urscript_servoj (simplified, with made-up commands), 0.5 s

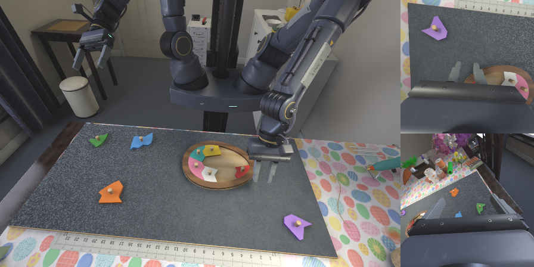R joints 47 -19 -24 132 67 45 77, 290 -458 294, 85 -9 -51, -25 -94 -25, 110. L joints -6 43 5 102 -60 30 58, 543 132 97, 35 1 -94, 1 -100 0, 30. Torso joints 500. Base. Camera 870 -42 593, -71 -4 -71, -8 100 3
right: servoj([0.8219, -0.3280, -0.4222, 2.2958, 1.1681, 0.7834, 1.3357])
right: rq_move(0)
left: servoj([-0.1080, 0.7554, 0.0896, 1.7784, -1.0441, 0.5264, 1.0144])
left: rq_move(186)
set_torso([0.500])
set_base([0.000, 0.000, 0.0000])

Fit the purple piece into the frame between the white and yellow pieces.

right: servoj([0.8220, -0.3281, -0.4234, 2.2971, 1.1694, 0.7829, 1.3332])
left: servoj([0.3713, 0.9014, 0.4667, 1.3871, -0.8462, 0.7058, 0.0069])
set_base([0.000, 0.000, 0.0002])
